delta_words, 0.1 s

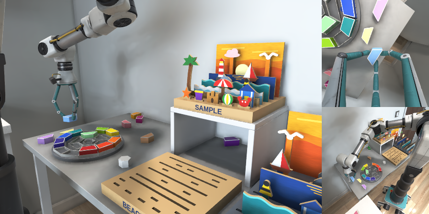R -401 278 983, 0 100 0, -69 0 72, 31, tips 0 -25 200, 17 12 199, -16 12 199. Base. Camera 346, 0 24 97, 100 2 0

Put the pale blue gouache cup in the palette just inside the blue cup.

R right 35 up 18 near 73 tipnear 1 ccw 14 close 14t500507499i496495499m502494498 B500500500
